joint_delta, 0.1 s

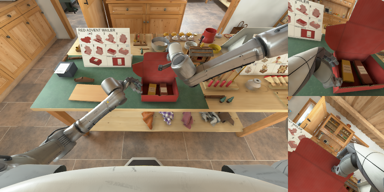R joints 92 55 -120 120 -4 -76 130, 691 -141 1035, 61 0 -79, 79 0 61, 0, tips 17 43 134, 25 57 135, 6 57 135, -12 58 132. L joints 20 25 -40 112 21 -60 82, 599 24 853, 1 -72 -70, -98 -14 13, 46, tips 14 -20 134, 25 -81 136, 7 -83 136, -12 -82 131. Torso joints 739. Base. Head 0 54. Camera 123 1 1428, 58 0 -81, 0 -100 0

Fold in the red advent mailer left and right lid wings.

R455474484478384410538500t502520492i498489496m500495498r500495498 L491493490481480523488501t500501500i499499501m501501500r500500500 T498 B500500500
